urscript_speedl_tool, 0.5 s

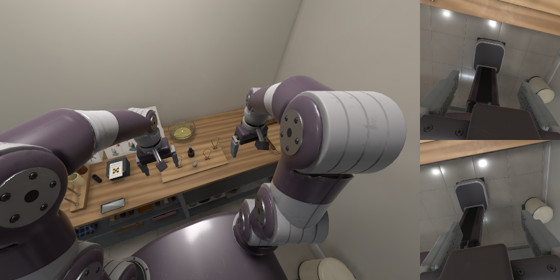R 137 487 361, 0 100 0, 94 0 35, 94. L -174 503 294, 0 100 0, 94 0 35, 94. Base. Head -20 50. Camera 978, 0 77 64, 100 0 0

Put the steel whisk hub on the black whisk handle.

speedl(in_tool([0.001, 0.002, 0.000, 0.00, 0.00, 0.00]), a=5) # right
rq_move(0) # right
speedl(in_tool([0.001, 0.002, 0.000, 0.00, 0.00, 0.00]), a=5) # left
rq_move(0) # left
set_base([0.148, -0.246, -0.013])
set_head([0.00, 0.00])
